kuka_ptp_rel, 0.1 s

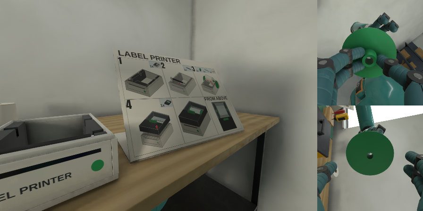R joints 109 48 -47 131 58 -25 52, 322 164 380, -3 100 3, 13 -3 99, 105, tips 0 -61 146, 12 61 147, -12 61 147. L joints 111 134 -74 126 21 68 -135, 317 226 383, 6 -100 -1, -73 -5 68, 16, tips 0 17 146, 12 -16 147, -12 -16 146. Torso joints 363. Base. Head 6 7. Camera 184 9 147, 99 10 -12, 10 -100 0

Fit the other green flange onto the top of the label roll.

R: PTP_REL {A1 0.14, A2 -1.69, A3 -0.30, A4 -0.96, A5 -0.98, A6 -0.17, A7 -0.08}
R: GRIP(100.6)
R: SET_index({index_x 0.0, index_y -2.7, index_z 0.0})
R: SET_middle({middle_x 0.0, middle_y -2.7, middle_z 0.0})
L: GRIP(1.1)
